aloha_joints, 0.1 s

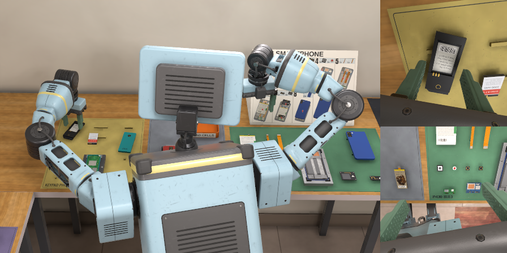R joints 30 127 49 118 -38 101 -128, 329 -281 244, 0 0 -100, 0 -100 0, 110. L joints 137 39 -93 64 97 -97 -6, 649 331 38, 0 0 -100, -53 -85 1, 53. Torso joints 260. Base. Camera -1095 317 1370, 76 -20 -62, -24 -97 2
[2.391, 0.677, -1.629, 1.123, 1.685, -1.692, -0.113, 0.48, 0.519, 2.218, 0.859, 2.053, -0.658, 1.763, -2.233, 1.00, 0.260, 0.000, 0.000, 0.000]

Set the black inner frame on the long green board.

[2.371, 0.682, -1.628, 1.135, 1.676, -1.673, -0.106, 0.48, 0.519, 2.219, 0.859, 2.053, -0.658, 1.763, -2.233, 1.00, 0.260, 0.000, 0.000, 0.000]
